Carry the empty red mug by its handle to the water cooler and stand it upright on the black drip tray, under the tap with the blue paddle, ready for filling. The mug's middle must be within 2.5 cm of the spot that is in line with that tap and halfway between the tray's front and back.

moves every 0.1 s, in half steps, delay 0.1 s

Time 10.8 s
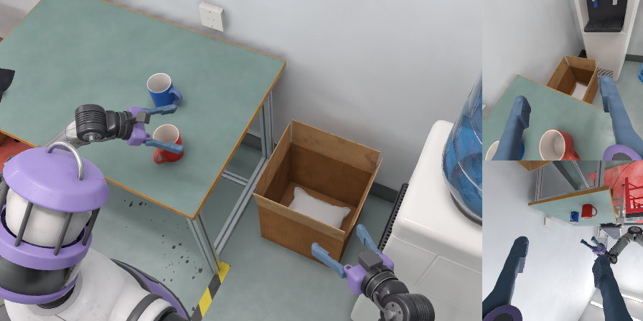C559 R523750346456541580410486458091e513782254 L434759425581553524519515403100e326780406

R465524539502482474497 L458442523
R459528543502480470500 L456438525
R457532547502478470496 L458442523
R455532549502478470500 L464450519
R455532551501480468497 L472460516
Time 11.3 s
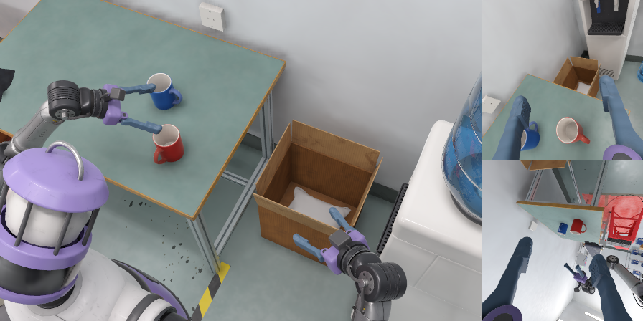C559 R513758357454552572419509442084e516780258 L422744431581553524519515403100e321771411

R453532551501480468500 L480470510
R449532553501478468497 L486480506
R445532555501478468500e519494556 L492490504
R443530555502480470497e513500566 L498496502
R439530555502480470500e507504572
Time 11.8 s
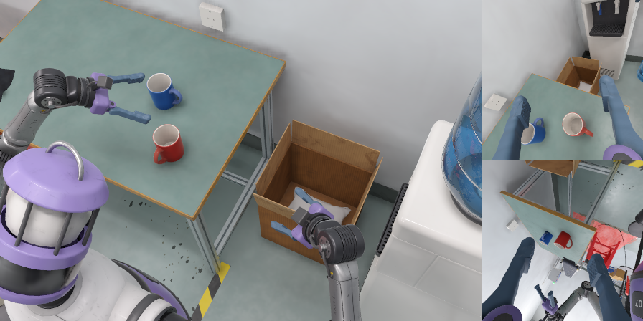C559 R498767372458565563439532427076e523776268 L418738433581553524519515403100e319767413

R435530555501478468497e501508580
R431530553501478468500
R429530551502480470496
R427528549502480470500
R427526547502478470497
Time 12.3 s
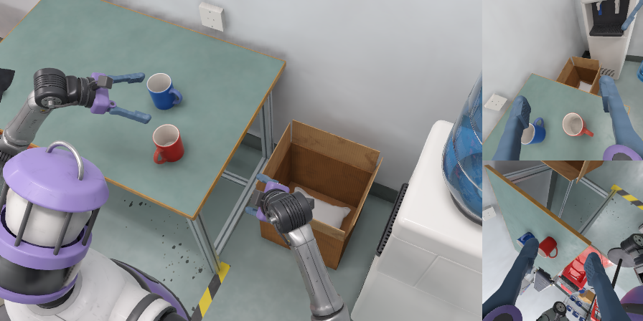C559 R480775386467576556467547418068e522778290 L418738433581553524519515403100e319767413

R427524543501478468500
R427524539501480468497
R427522535502480470500e463502583
R427520533502478470497e459498579
R428518531501478468500e461492575
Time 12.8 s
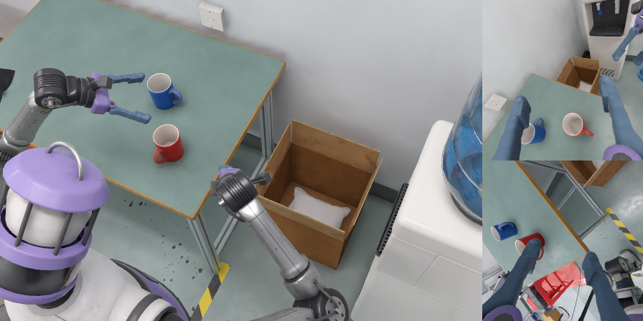C559 R459782397480583552500553415060e515778314 L418738433581553524519515403100e319767413

R432516529501478468497
R434516527500480470500
R436514525500480470496
R436514525502478470500e465466563
R440514525502478470497e471450562
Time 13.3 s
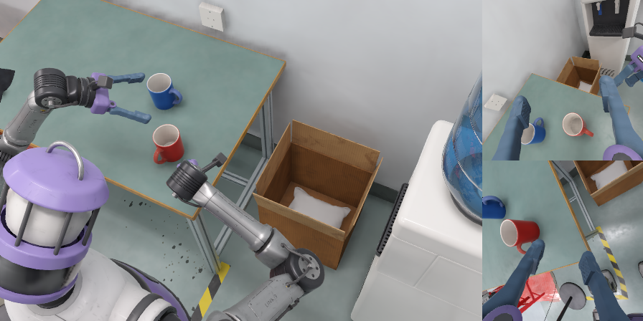C559 R441787405495587550533548419052e503774334 L418738433581553524519515403100e319767413

R442512525502478470500e467446563
R442510525502478470497e463440561
R444510525502478470500e455444557
R446510525500478470497e447452551
R448512525500478470500e441458545
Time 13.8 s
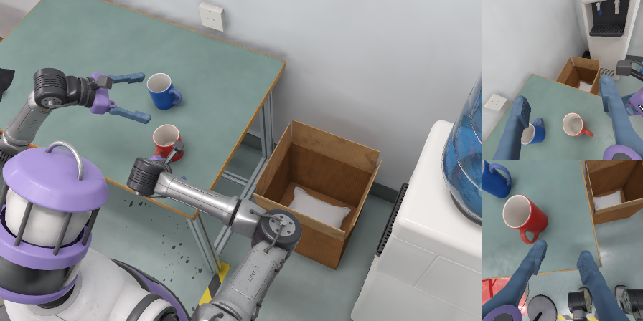C559 R425790412511585552561535429044e493759350 L418738433581553524519515403100e319767413

R450510527502478470496
R450512529502478470500
R452514531502478470500
R457516535502480470500
R461518537502480472500
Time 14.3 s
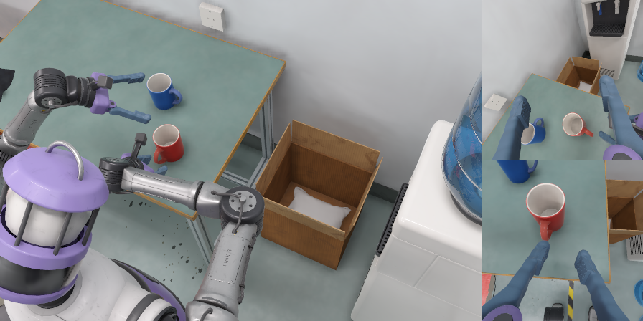C559 R411794420524579556582514444040e475750360 L418738433581553524519515403100e319767413

R471524536502484478500
R485530536500488484500
R494528530500492492500
R500522520
R504512510500498500500
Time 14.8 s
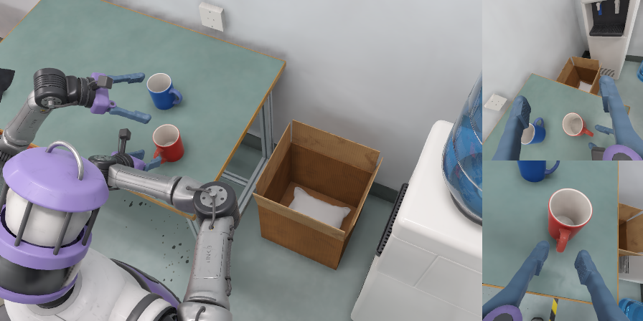C559 R406801429531574559589500454040e461748363 L418738433581553524519515403100e319767413

R502506502
hold
hold
hold
R502504504
R504510508
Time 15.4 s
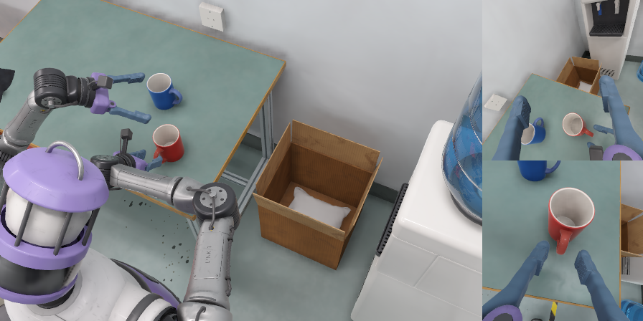C559 R406802430530575559589500455040e461749363 L418738433581553524519515403100e319767413

R506518514
R508520516e498516496
R508518514
R506516512
R504510508502500500500
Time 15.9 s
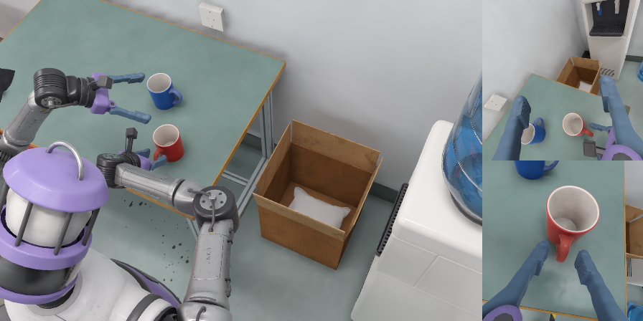C559 R408807433530575559589500455040e461751362 L418738433581553524519515403100e319767413

R502506504
hold
hold
hold
R500500500500500500460
hold
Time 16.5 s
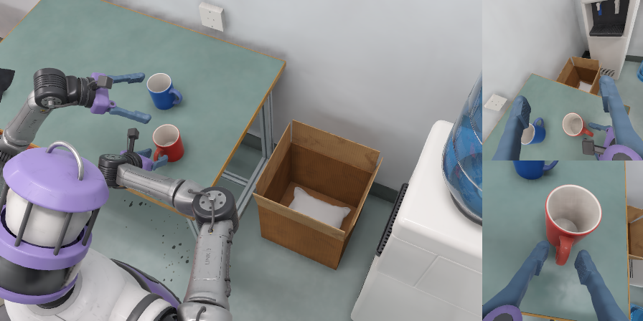C559 R409808434530574560589500454040e460752362 L418738433581553524519515403100e319767413

hold
hold
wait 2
R500496500
R500490500
R500480502
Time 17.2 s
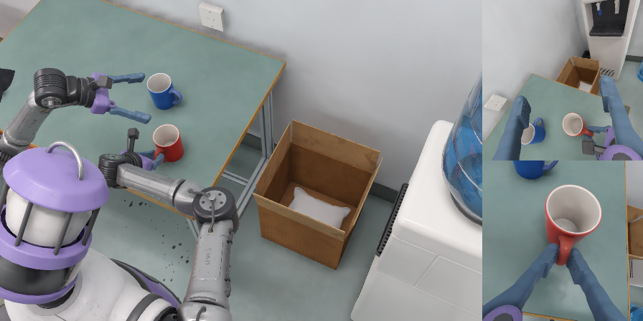C559 R409808434530574560589500454013e460752362 L418738433581553524519515403100e319767413

R500468502
R500462500
R500460498
R500466500
R500476500
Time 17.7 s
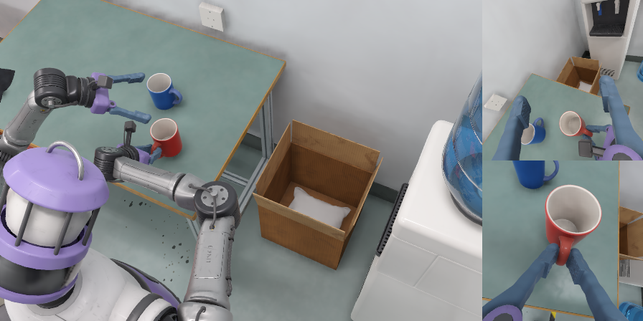C559 R408799434530575559589501455013e462748363 L418738433581553524519515403100e319767413

R502486500
R500494500
hold
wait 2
R508498498502502498500
R518498496
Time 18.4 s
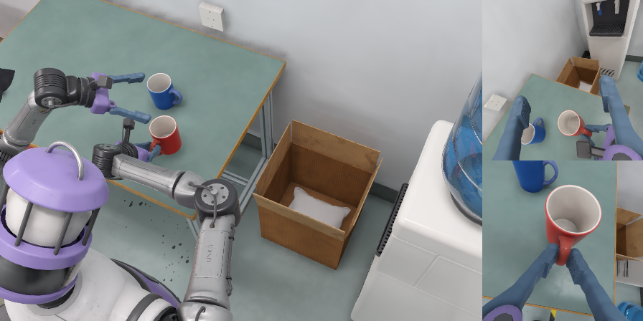C559 R409797434530575560589500454013e462746364 L418738433581553524519515403100e319767413

R532498493502502500500
R544498489500504500500
R562498485500506500500e552504491
R576498483502508500500e566506485
R592500481502508498500e578500479
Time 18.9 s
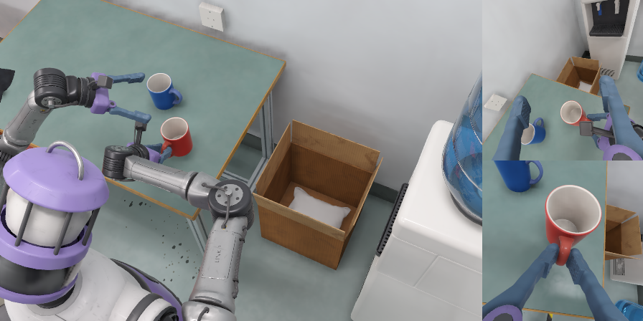C559 R419797432532574559587500452013e471746362 L418738433581553524519515403100e319767413

R600498478500510498500e580496475
R604498476500510500500
R606498476502510500500
R606498476502510498500
R606500476500510498500
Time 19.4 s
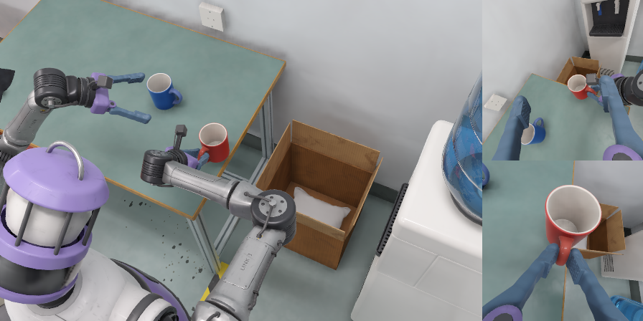C559 R446797426537574556583501444013e494745354 L418738433581553524519515403100e319767413

R606506476500512498500
R606510476500512498500e561506449
R604514476502510498500e559506445
R604518476502510498500
R604520476500510498500
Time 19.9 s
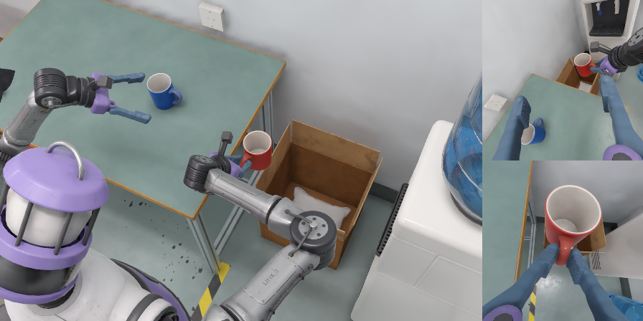C559 R475799420542574552577501437013e513745341 L418738433581553524519515403100e319767413

R604522476500510498500
R602522476500510498500
R602522476500510498500
R602524476502510498500
R604524476502510498500
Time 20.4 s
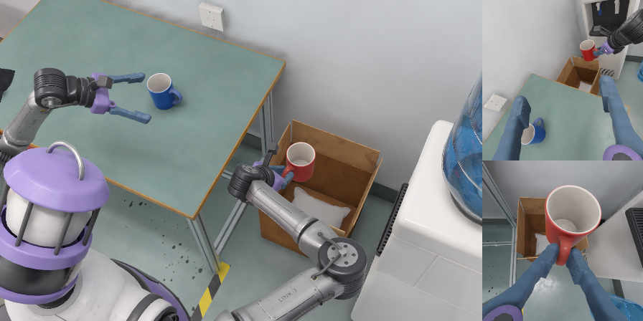C559 R504806414547574548571500430013e525744326 L418738433581553524519515403100e319767413

R604522476500510500500
R604520476500510500500
R600516476502510498500
R594514477502510498500
R584508479502508498500
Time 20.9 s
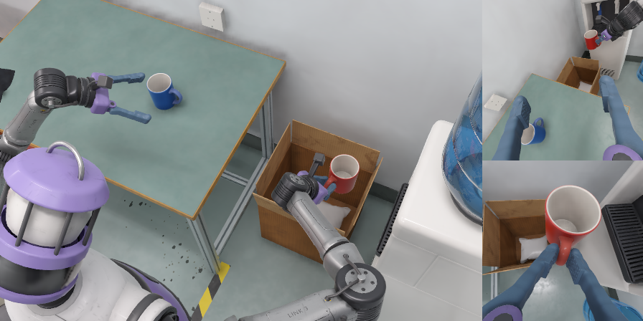C559 R533812408551574544565500424013e531745313 L418738433581553524519515403100e319767413

R574504483502506498500
R560502487500506498500
R546500489500506498500
R530498492
R520498494
